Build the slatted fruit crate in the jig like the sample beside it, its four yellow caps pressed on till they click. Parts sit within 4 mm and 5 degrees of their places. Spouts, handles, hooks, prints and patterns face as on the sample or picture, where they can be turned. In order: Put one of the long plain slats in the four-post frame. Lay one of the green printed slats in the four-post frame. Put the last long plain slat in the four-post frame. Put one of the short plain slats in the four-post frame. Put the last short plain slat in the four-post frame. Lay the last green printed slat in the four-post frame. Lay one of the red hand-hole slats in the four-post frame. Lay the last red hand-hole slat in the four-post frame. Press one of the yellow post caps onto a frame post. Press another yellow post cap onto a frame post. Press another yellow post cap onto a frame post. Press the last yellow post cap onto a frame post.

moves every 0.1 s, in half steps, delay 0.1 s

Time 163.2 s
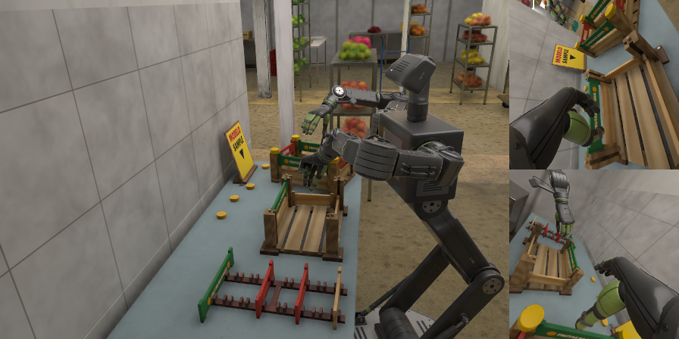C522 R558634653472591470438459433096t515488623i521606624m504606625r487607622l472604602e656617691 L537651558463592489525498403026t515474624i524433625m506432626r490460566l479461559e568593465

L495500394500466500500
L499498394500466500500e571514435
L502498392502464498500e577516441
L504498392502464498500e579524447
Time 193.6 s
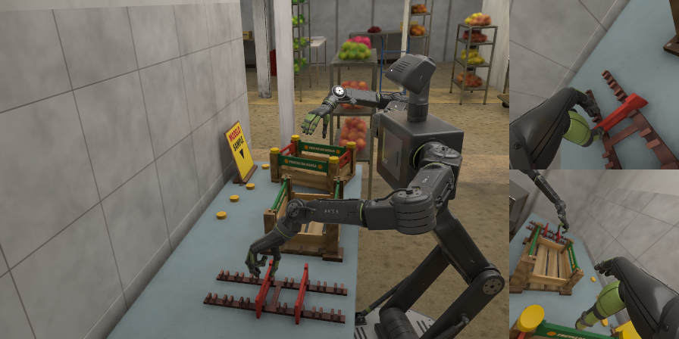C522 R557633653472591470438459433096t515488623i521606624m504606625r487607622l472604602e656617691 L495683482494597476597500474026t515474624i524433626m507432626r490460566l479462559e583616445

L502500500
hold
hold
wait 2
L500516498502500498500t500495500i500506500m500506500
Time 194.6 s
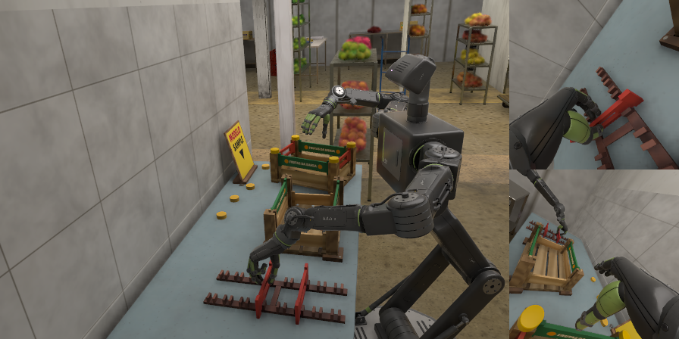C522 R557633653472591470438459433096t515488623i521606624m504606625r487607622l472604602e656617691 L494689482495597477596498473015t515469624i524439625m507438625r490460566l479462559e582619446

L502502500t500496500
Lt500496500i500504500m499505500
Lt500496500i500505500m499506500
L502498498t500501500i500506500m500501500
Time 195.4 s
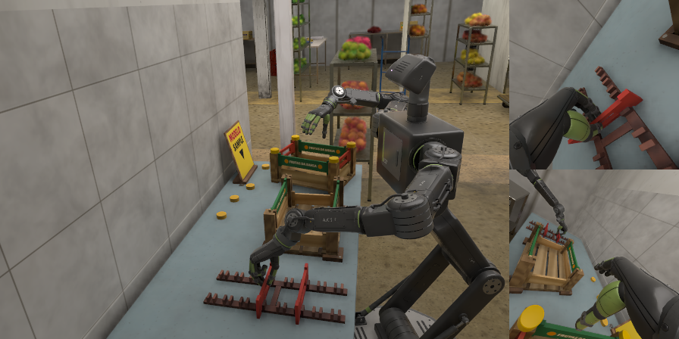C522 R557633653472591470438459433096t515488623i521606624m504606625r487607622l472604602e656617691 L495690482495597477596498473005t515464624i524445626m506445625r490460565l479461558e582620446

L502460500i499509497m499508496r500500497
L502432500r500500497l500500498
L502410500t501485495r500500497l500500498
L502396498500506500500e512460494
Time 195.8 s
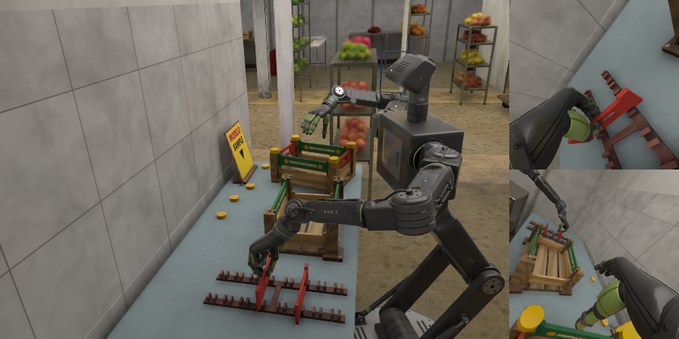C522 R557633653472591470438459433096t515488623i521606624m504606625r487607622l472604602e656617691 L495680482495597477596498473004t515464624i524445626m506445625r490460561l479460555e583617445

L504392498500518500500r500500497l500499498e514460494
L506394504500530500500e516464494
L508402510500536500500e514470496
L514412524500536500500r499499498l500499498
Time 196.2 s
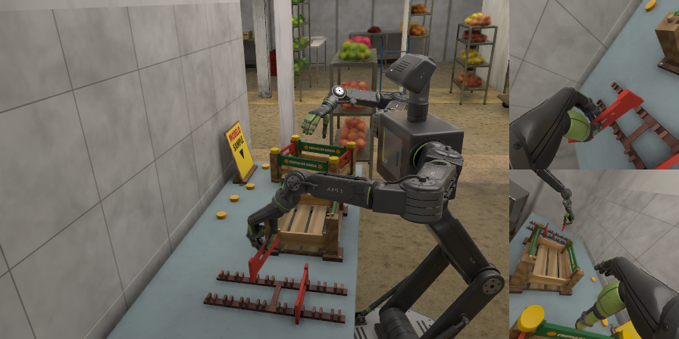C522 R558633653472591470438459433096t515488623i521606624m504606625r487607622l472604602e656617691 L495657483491597478591498458004t515464624i525445625m506445625r491460558l479460553e586609444

L523430544500536500500
L529452566500536500500
L535474584500532500500r500498499
L541490595500530500500
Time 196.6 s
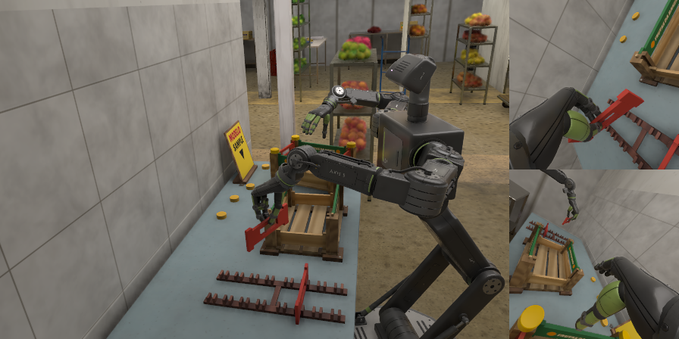C522 R558633652472591470438459433096t515488623i521606624m504606625r487607622l472604602e656617691 L500643495486597481576499435004t515464624i525445625m506445625r490459557l478459551e586604444

L543498597500528500500e484486514
L541500595500528500500
L541500595502528500500
L541500595502528500500
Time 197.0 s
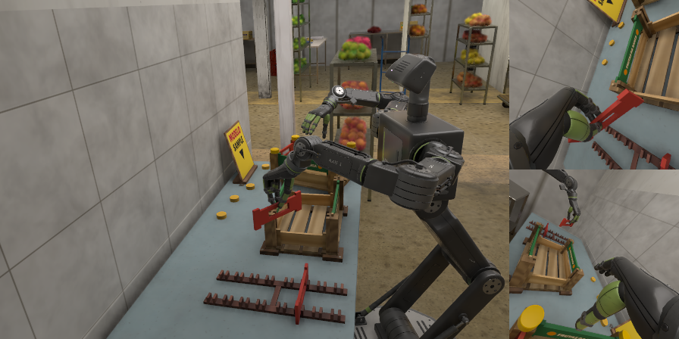C522 R558633653472591470438459433096t515488623i521606624m504606625r487607622l472604602e656617691 L508643516481597484560499420004t515464624i525445625m506445625r490458556l478459551e582602448

L541500595502528500500
L541500595500528500500e464486535
L541500595500528500500e461484541
L543498595502526500500e461488543
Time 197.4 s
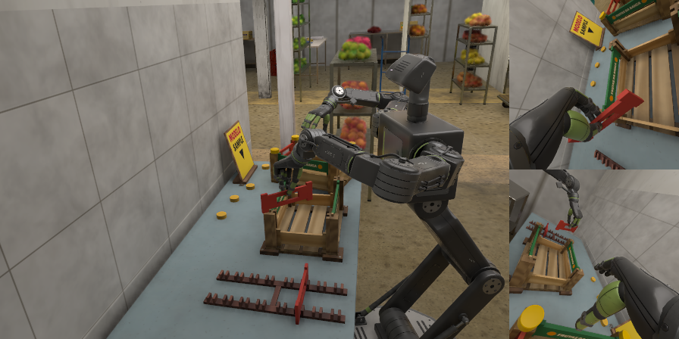C522 R558633653472591470438459433096t515488623i521606624m504606625r487607622l472604602e656617691 L517643538478597489541499409004t515464624i525445625m506445625r490458556l478459551e575600454

L543500595502526500500e459492549
L541500595502528500500e457492557
L541500595502528500500e459494557
L541498593502528500500e461492563
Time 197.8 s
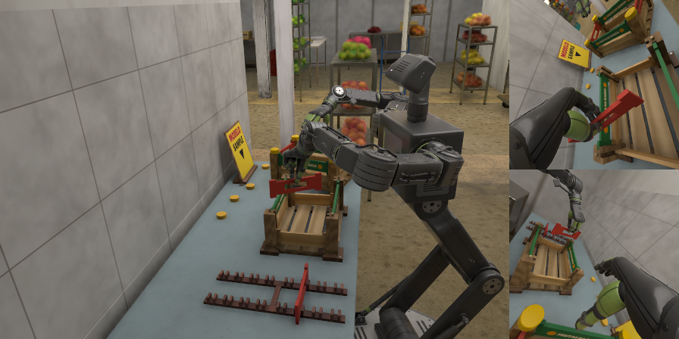C522 R558633653472591470438459433096t515488623i521606624m504606625r487607622l472604602e656617691 L526643560477597494521500402004t515464624i525445625m506445625r490458556l478459551e566598465

L541500593500528500500
L541500593500528500500
L543500593502528500500
L541500591502526500500t502484495m500508497
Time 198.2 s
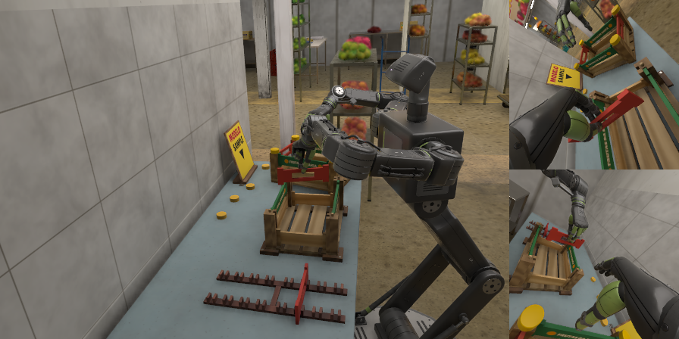C522 R557634653472591470438459433096t515488623i521606624m504606625r487607622l472604602e656617691 L535643582476597500500500400004t515464624i525445625m506445625r490458556l478459551e557597481

L539500587502526500500e477502582
L535500576500524500500e483502576
L529498562500520500500i497509496e489502562
L521498546502514500500
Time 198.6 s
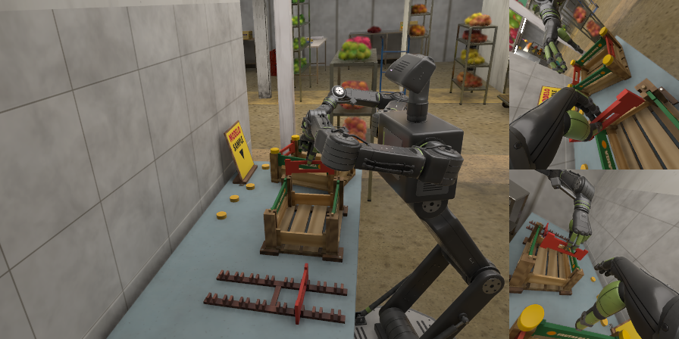C522 R558634653472591470438459433096t515488623i521606624m504606625r487607622l472604602e656617691 L544644603477597504479499402004t515464624i524445625m506445626r490458556l478459551e551598502

L516498528502508500500
L510498514502506500500
L504498506
hold
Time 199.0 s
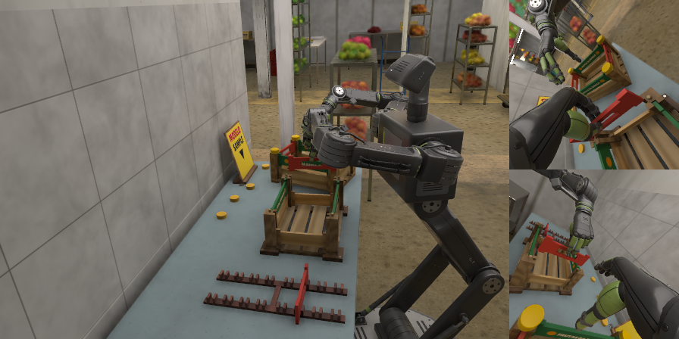C522 R558634653472591470438459433096t515488623i521606624m504606625r487607622l472604602e656617691 L546644607477597506474500403004t515464624i523445625m506445626r490458556l478459551e551598506

hold
L502498498
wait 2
L504508500504500512500
L506516502506500520500
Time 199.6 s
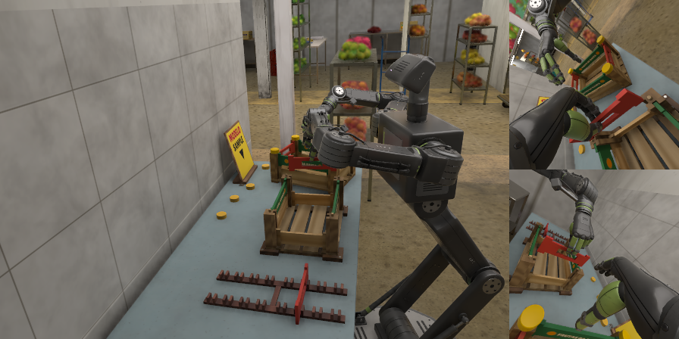C522 R558634653472591470438459433096t515488623i521606624m504606625r487607622l472604602e656617691 L546644608476597507475501403004t515464624i523445625m506445626r490458556l478459551e551599506

L508518500506500518500
L506520498504500512500
L504516498
L502512498
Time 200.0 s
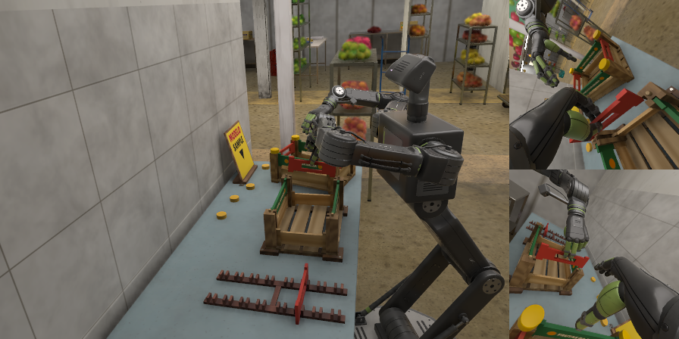C522 R558633653472591470438459433096t515488623i521606624m504606625r487607622l472604602e656617691 L547649609465593510474501403004t515464624i523445625m506445626r490458556l478459551e551597505

L502510500500498500500
L502508500500496500500
L502510498
L504512496
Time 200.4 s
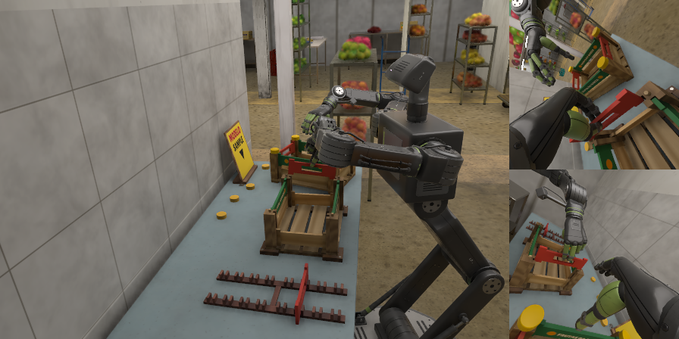C522 R558634653472591470438459433096t515488623i521606624m504606625r487607622l472604602e656617691 L547651609465593509476501403004t515464624i523445625m506445626r490458556l478459551e551598506

L504512494500500498500
L502508496500500496500
L502504500498504494500
L500502502498506494500
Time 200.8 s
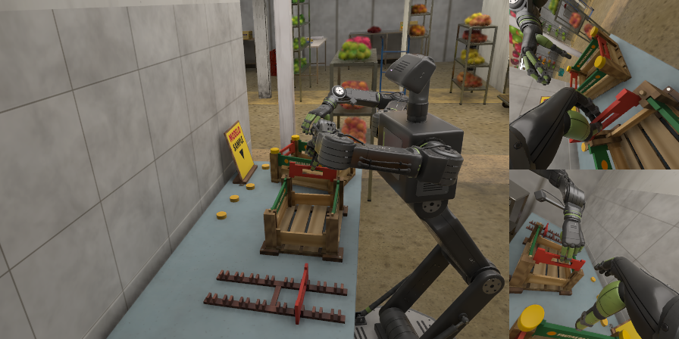C522 R558633653472591470438459433096t515488623i521606624m504606625r487607622l472604602e656617691 L547654608467594509476501403004t515464624i523445625m506445626r490458556l478459551e550600505

L500502500498502494500
L498504498498498494500
L496506498500498494500t502484494i498508497
L496506498500498494500
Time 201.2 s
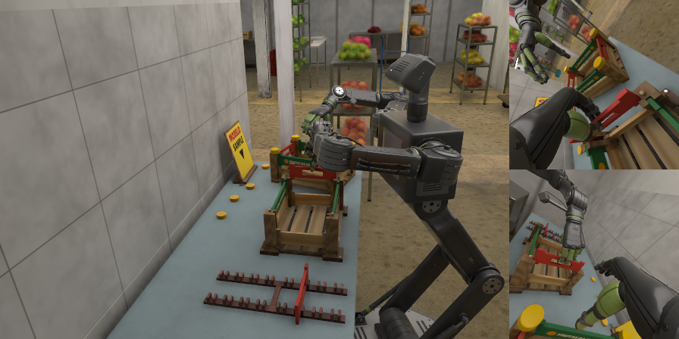C522 R558634653472591470438459433096t515488623i521606624m504606625r487607622l472604602e656617691 L547655609471595508474501403004t515464624i523445625m506445626r490458556l478459551e550602506

L496502498
hold
hold
L502510498e500500502
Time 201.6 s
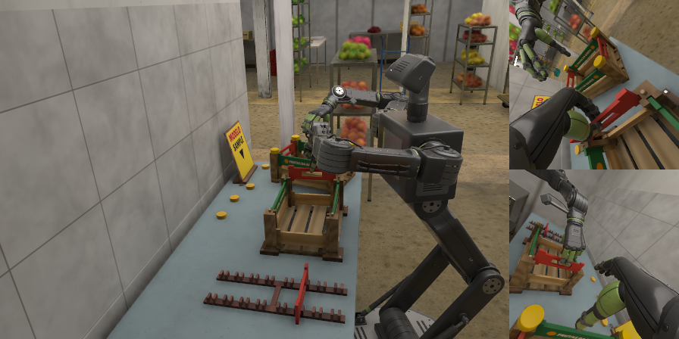C522 R558634653472591470438459433096t515488623i521606624m504606625r487607622l472604602e656617691 L546656609473596508475501403004t515464624i523445625m506445626r490458556l478459551e550603506

L500524496502502498500e498510502
L500536496
L500544498
L500540498
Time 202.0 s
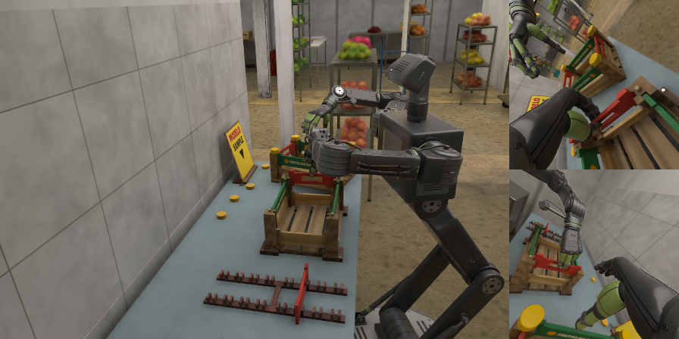C522 R558633653472591470438459433096t515488623i521606624m504606625r487607622l472604602e656617691 L546662609474596509474502403004t515464624i523445625m506445626r490458556l478459551e549606506

L500530498
L500516498
hold
hold
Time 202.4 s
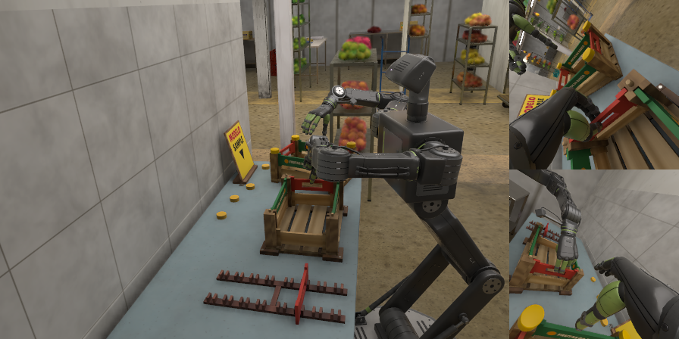C522 R558633653472591470438459433096t515488623i521606624m504606625r487607622l472604602e656617691 L546668609474596509474502403004t515464624i523445625m506445626r490458556l478459551e549610506

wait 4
L498498498
hold
hold
L500496498t501492498i500504499m500504498
Lt499500500i500501500m500501500
L498496498t500502500i500498500m500498500
L500492498t500504500i500496500m500496500
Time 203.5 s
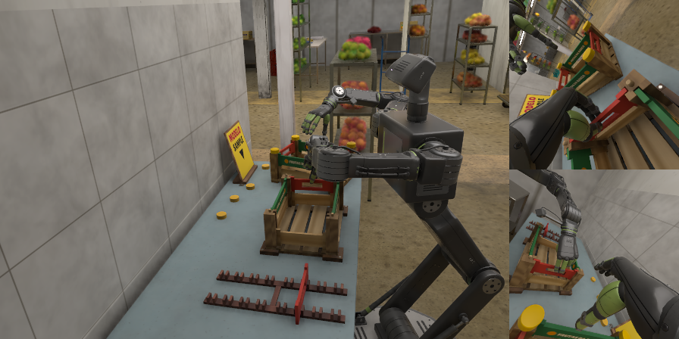C522 R558633653472591470438459433096t515488623i521606624m504606625r487607622l472604602e656617691 L546668609474596509474502403005t515465625i524444626m507444626r490458556l478459551e549610506

L500472498t500510499i500489499m500487499r500501502l500501502
L502448494500498500500i500489500r500503503l500501504
L498430476500492500500t500505500i500492500m500492500r500502506l500501503e508456480
L495426452500484500500i500497500m500498500r500501504l501501505e515446458
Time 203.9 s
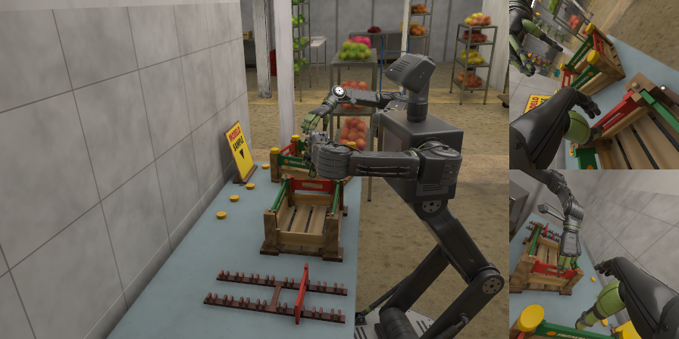C522 R557634653472591470438459433096t515488623i521606624m504606625r487607622l472604602e656617691 L545662608474596509475502403023t515473624i523435625m507434625r490459558l478459553e549607506

L489448424500474500500m500501500r500500503l501501504
L485478404500468498500r500500502l501501504
L481492396500466498500r500500502l500500502
L479498396500464500500r500500502
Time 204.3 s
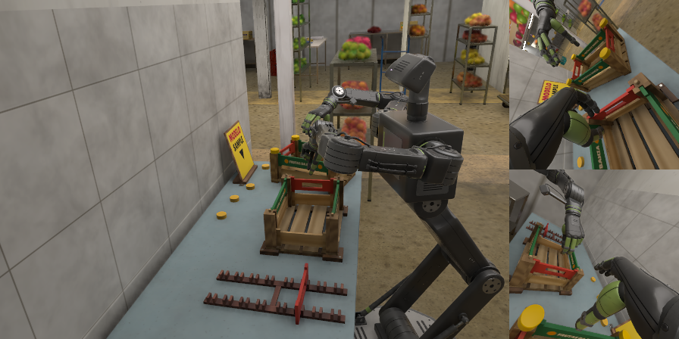C522 R558634653472591470438459433096t515488623i521606624m504606625r487607622l472604602e656617691 L543651593473596504493502400027t515474624i523433625m507432626r490460563l479461558e553598491

L479500396498464500500r500500502l500500501e539488419
L481500396498464498500r500500502e545490421
L483500396500464498500e549498421
L481498394500466500500
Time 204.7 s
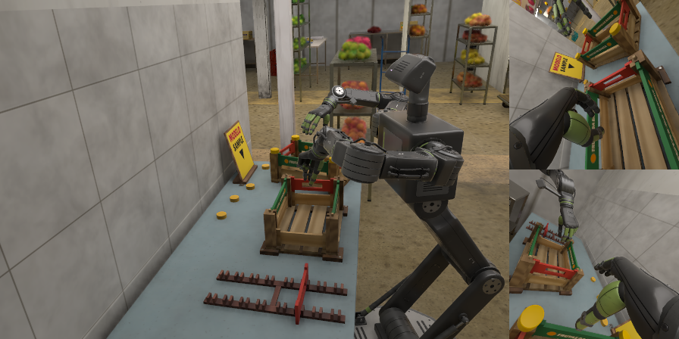C522 R557634653472591470438459433096t515488623i521606624m504606625r487607622l472604602e656617691 L538651570474596497520502402027t515474624i523433625m507433625r490460565l478461560e562596472

L479498394498466500500
L481500394498464498500
L481498394498464498500
L481498396500466498500e565510443
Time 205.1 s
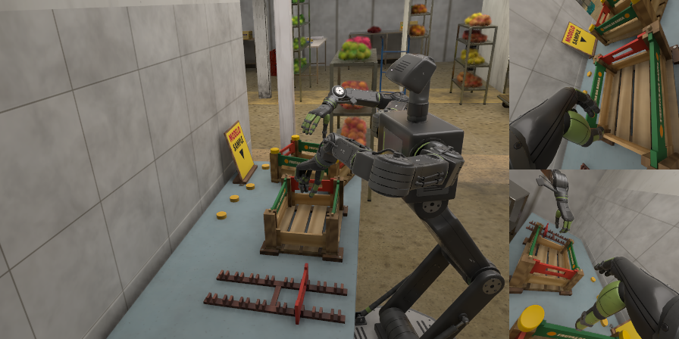C522 R558633653472591470438459433096t515488623i521606624m504606625r487607622l472604602e656617691 L534651546476597490546502411027t515474624i523433625m507433625r490460566l478461560e575599455

L481500396500466500500e565510451
L481500394498464500500
L481498394498464498500
L481498396500464498500
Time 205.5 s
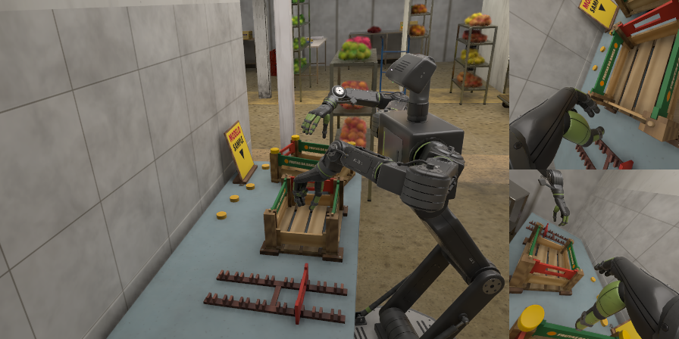C522 R558633653472591470438459433096t515488623i521606624m504606625r487607622l472604602e656617691 L530651522481597484568502427026t515474624i523433625m507433625r490460566l478461560e589602443

L481500396500466500500
L479504396498466500500
L479512398498464498500
L481526404500466498500e534514488
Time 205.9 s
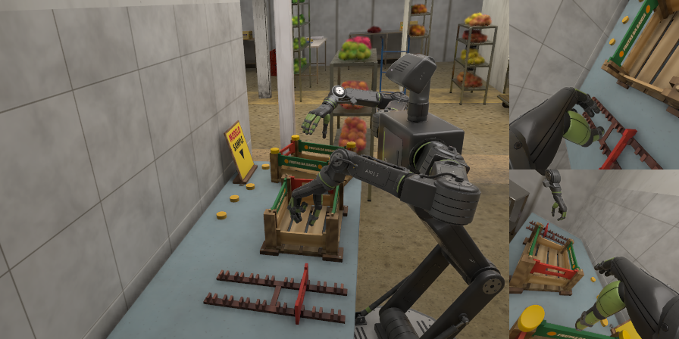C522 R558633653472591470438459433096t515488623i521606624m504606625r487607622l472604602e656617691 L526652499486597479585501448026t515474624i523433625m507433625r490460566l478461560e602607437

L481546414500470500500
L483566428500474500500
L489582448500482500500
L492586468498490500500
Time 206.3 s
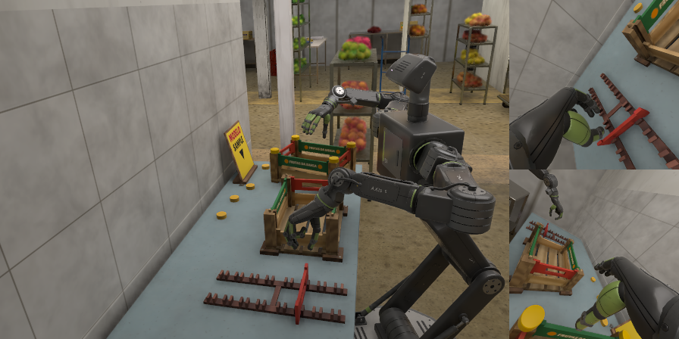C522 R558633653472591470438459433096t515488623i521606624m504606625r487607622l472604602e656617691 L522662479493597477595500469026t515474624i523433625m507433625r490460566l478461560e608611434

L494576484498494500500
L498564496
L500544500
L500526500
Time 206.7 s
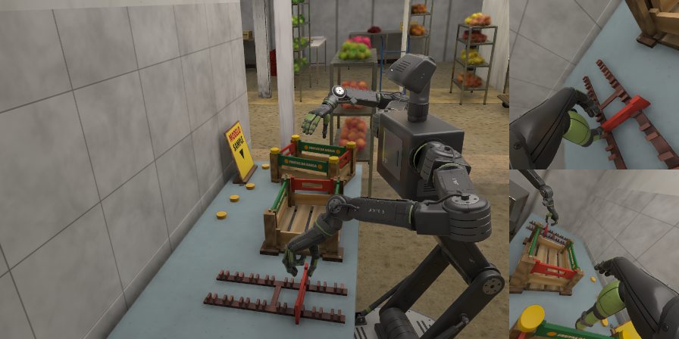C522 R558633652472591470438459433096t515488623i521606624m504606625r487607622l472604602e656617691 L521679475494597476597499474026t515474624i523433625m507433625r490460566l478461560e607616434

L500512500
L500506500
hold
hold
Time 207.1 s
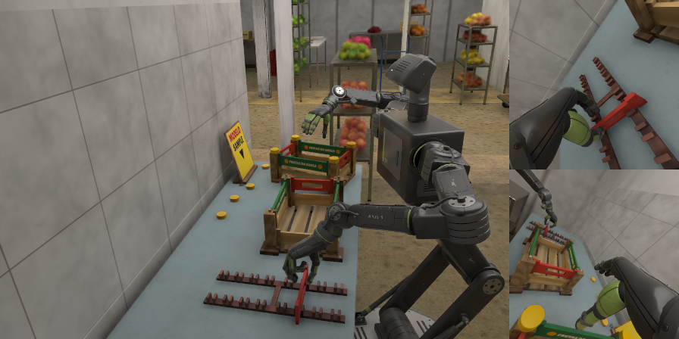C522 R558633652472591470438459433096t515488623i521606624m504606625r487607622l472604602e656617691 L521683475494597476597499474026t515474624i523433625m507433625r490460566l478461560e606617434

hold
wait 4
L500514502t500495500i500504500m500505500
L500530502e490502504
L500528502t500495500i500504500m500506500e492500502
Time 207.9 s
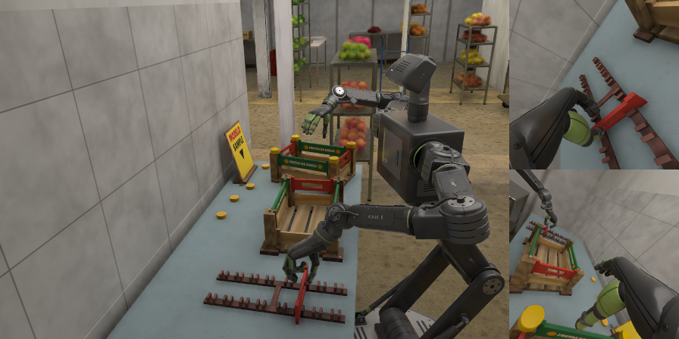C522 R558633652472591470438459433096t515488623i521606624m504606625r487607622l472604602e656617691 L521685475494597476597499474025t515473624i523433625m507434626r490460566l478461560e606617435

L500518500t500496500i500504500m500506500
Lt500496500i500504500m500506500
L502502498t500496500i500504500m500506500
Lt500495500i500504500m500506500
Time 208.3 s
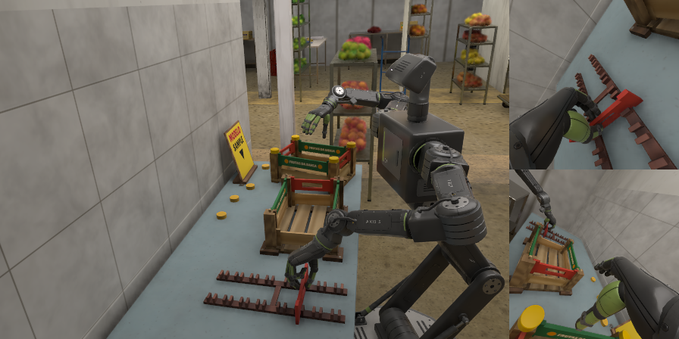C522 R558633652472591470438459433096t515488623i521606624m504606625r487607622l472604602e656617691 L521689475494597476597499474012t515467624i523439625m507442626r490460566l478461560e605618435

L500500500t500495500i500504500m500506500
Lt500500499i500505500m500501499
Lt500500499i500505500
Lt500500499i500505500
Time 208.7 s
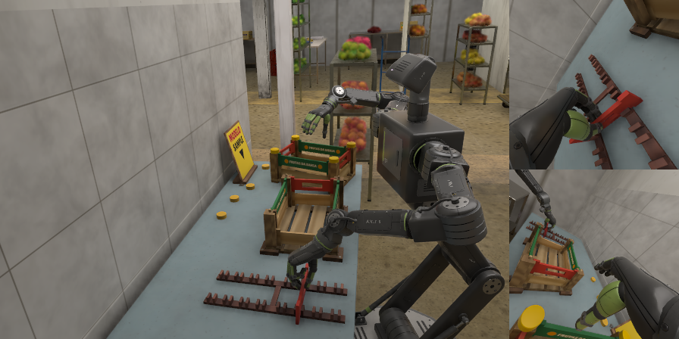C522 R558633653472591470438459433096t515488623i521606624m504606625r487607622l472604602e656617691 L521689475494597476597500474007t515466625i524444625m507445627r490460566l478461560e605618435

Lt500495499i500501499m499503499
L500494498t501488497i499503498m499506498r500499498l500500498
L502472498t502483495i498505497m499508497r500500497l501500497
L502446500t502483494i498507497m499509496
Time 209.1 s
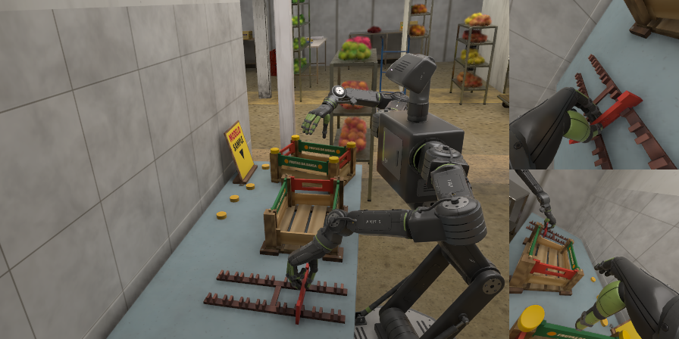C522 R558633653472591470438459433096t515488623i521606624m504606625r487607622l472604602e656617691 L521689475494597476597499474006t515466624i524445625m506445626r490460565l478461559e605617435

L502418500r500500497l501499497
L502398500500504498500r500500497
L502390500500516498500t501485495i499508497l501500498
L502394502500526500500r500500497l500500498
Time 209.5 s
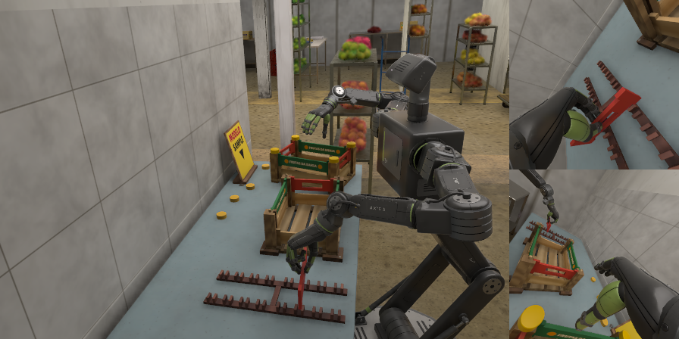C522 R558633652472591470438459433096t515488623i521606624m504606625r487607622l472604602e656617691 L521672475494597476596499473004t515464624i523445625m506446626r490460561l479460556e608614434

L502404506502534500500e512478500
L502416514502536500500r500499497l500500498
L502434526500538500500
L504452534500538500500l500499498
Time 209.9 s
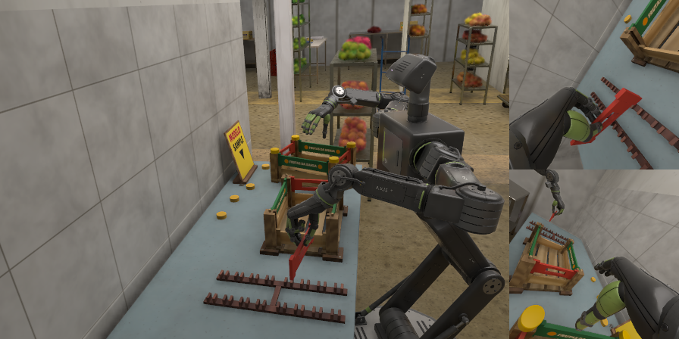C522 R558633652472591470438459433096t515488623i521606624m504606625r487607622l472604602e656617691 L522651477489597479587500452004t515464624i524445625m506446626r490460559l479460553e611610434

L503468542500538500500
L505478548500538500500m500509495r499499499
L505488552500536500500
L505494556500536500500
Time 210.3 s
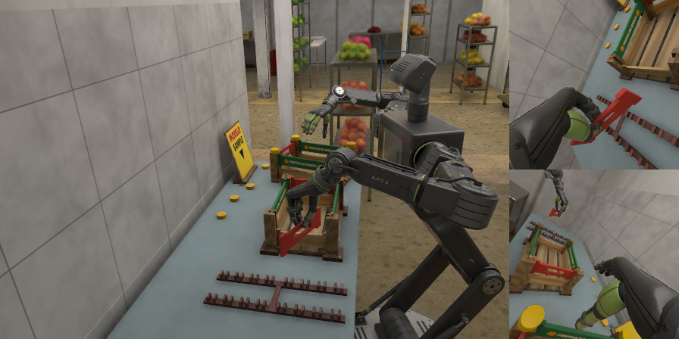C522 R558633652472591470438459433096t515488623i521606624m504606625r487607622l472604602e656617691 L522643486483597483570499428004t515464624i524445625m506446626r490459557l478459552e608608435

L507500560500538500500r500499499l500499499
L507502560502538500500e468488514
L505502560502536500500e468488514
L505500560500536500500e462488517
